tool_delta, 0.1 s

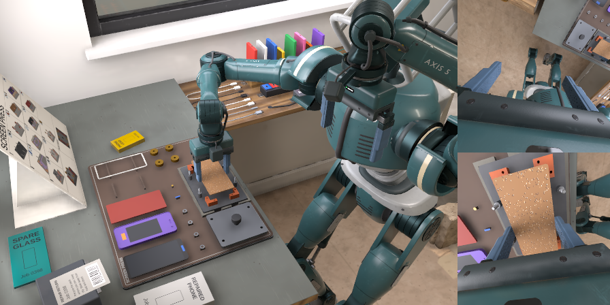R -60 873 970, -1 100 0, 92 1 40, 72. L 207 500 647, 0 100 0, -56 0 83, 110. Base. Camera 936, -1 64 77, 100 2 0

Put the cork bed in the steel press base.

R500500512500500500497 L500500500 B500500500
